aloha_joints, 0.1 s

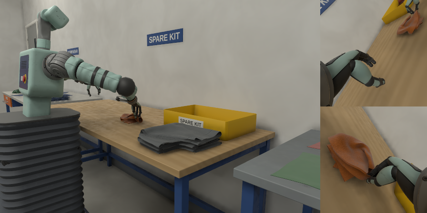R joints 57 54 -64 106 55 -67 74, 524 -142 46, 3 1 -100, 95 32 3, 0, tips 12 30 105, 18 43 106, 3 42 105. L joints 9 73 -2 128 80 -65 35, 441 302 161, 16 -7 -98, -89 42 -17, 49, tips 13 -9 104, 18 -70 105, 4 -70 105. Torso joints 249. Base. Camera -288 -1369 349, 63 76 -16, 77 -63 0
[0.163, 1.270, -0.038, 2.231, 1.403, -1.129, 0.619, 0.60, 0.013, -0.009, 0.104, 0.018, -0.070, 0.105, 0.004, -0.070, 0.105, 0.995, 0.934, -1.121, 1.857, 0.957, -1.166, 1.283, 0.00, 0.012, 0.030, 0.105, 0.018, 0.043, 0.106, 0.003, 0.042, 0.105, 0.249, 0.000, 0.000, 0.000]

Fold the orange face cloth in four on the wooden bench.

[0.163, 1.270, -0.038, 2.231, 1.403, -1.129, 0.619, 0.61, 0.013, -0.008, 0.104, 0.018, -0.070, 0.105, 0.004, -0.070, 0.105, 1.001, 0.936, -1.119, 1.862, 0.966, -1.174, 1.285, 0.00, 0.017, 0.066, 0.086, 0.015, 0.020, 0.094, 0.004, 0.031, 0.099, 0.249, 0.000, 0.000, 0.000]
